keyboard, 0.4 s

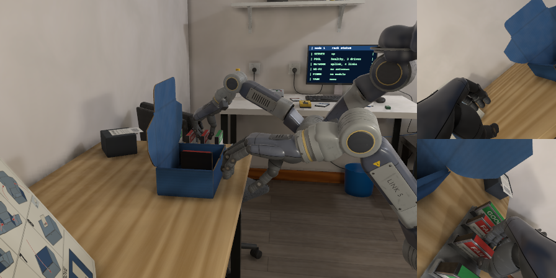R -17 375 1360, 4 96 26, -98 0 18, 16, tips 15 31 125, 21 62 126, 4 62 126, -12 64 122, -28 66 109. L 63 286 719, -50 85 18, 79 53 -29, 38, tips 15 -20 125, 21 -73 125, 4 -73 125, -12 -74 122, -27 -76 109. Base. Camera 1238, 0 27 96, 100 1 0

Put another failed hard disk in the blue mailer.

R> w1 x16 thumb 0 9 -3 index 0 -5 -2 middle 0 -2 -1 ring 0 -9 0 little 0 -9 0
